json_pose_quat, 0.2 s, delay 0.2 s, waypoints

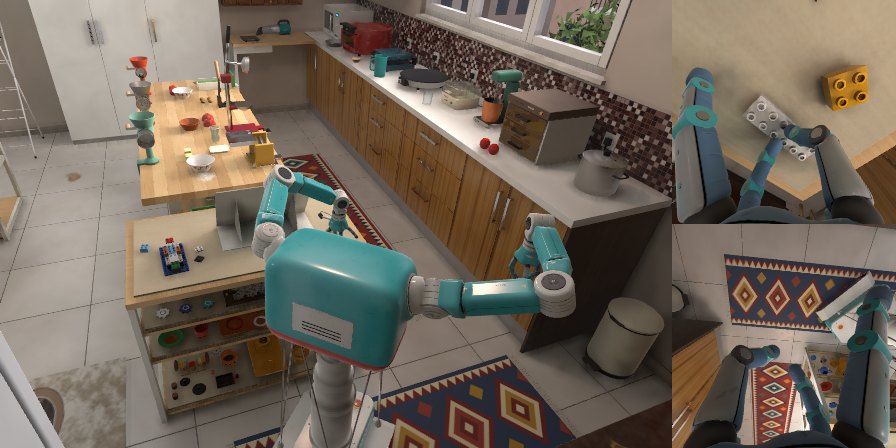R 357 -517 234, 1 0 -100, -7 100 0, 18, tips 0 -15 123, 95 0 110, 0 16 123, -96 0 108. L 529 218 30, 1 1 -100, 74 67 1, 8, tips 0 9 123, 89 0 114, 0 -12 123, -89 0 114. Base. Camera -956 -364 1202, 77 31 -56, 39 -92 4
{"right": {"position": [0.357, -0.517, 0.234], "rotation": [0.005, -0.034, 0.999, 0.000], "gripper": 0.018, "thumb": [0.000, -0.015, 0.123], "index": [0.095, 0.000, 0.110], "middle": [0.000, 0.016, 0.123], "ring": [-0.096, 0.000, 0.108]}, "left": {"position": [0.529, 0.218, 0.030], "rotation": [0.001, 0.407, 0.913, 0.006], "gripper": 0.008, "thumb": [0.000, 0.009, 0.123], "index": [0.089, 0.000, 0.114], "middle": [0.000, -0.012, 0.123], "ring": [-0.089, 0.000, 0.114]}, "base": [0.000, 0.000, 0.000]}

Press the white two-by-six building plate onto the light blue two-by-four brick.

{"right": {"rotation": [0.005, -0.036, 0.999, 0.000], "gripper": 0.020, "thumb": [0.000, -0.016, 0.123], "index": [0.097, 0.000, 0.108], "ring": [-0.096, 0.000, 0.109]}, "left": {"position": [0.528, 0.218, 0.031], "gripper": 0.000, "thumb": [0.000, 0.007, 0.122], "index": [0.087, 0.000, 0.115], "middle": [0.000, -0.007, 0.121], "ring": [-0.087, 0.000, 0.116]}}
